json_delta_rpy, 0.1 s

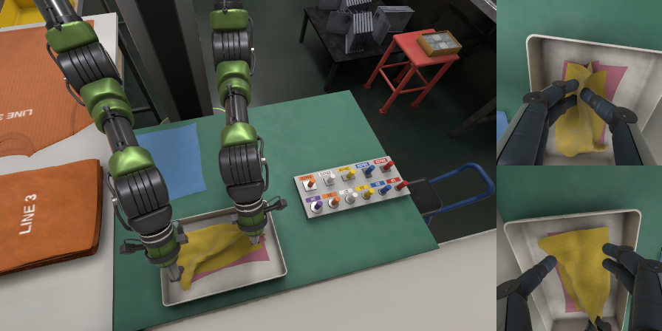R 734 -46 79, 0 0 -100, -100 1 0, 61, tips 0 -40 145, 12 39 147, -12 39 147. L 715 138 66, 0 0 -100, 100 2 0, 0, tips 0 9 147, 12 -9 148, -12 -7 147. Base. Camera 861 95 707, -45 11 -89, 24 97 0

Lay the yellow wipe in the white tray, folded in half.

{"right": {"position": {"x": 1.4, "y": 1.3, "z": 0.0}, "rotation": {"roll": 0.0, "pitch": 0.1, "yaw": -0.5}, "grip": 0.41, "thumb": {"thumb_x": 0.0, "thumb_y": 8.3, "thumb_z": 0.0}, "index": {"index_x": 0.0, "index_y": -7.6, "index_z": 0.0}, "middle": {"middle_x": 0.0, "middle_y": -8.0, "middle_z": 0.0}}}
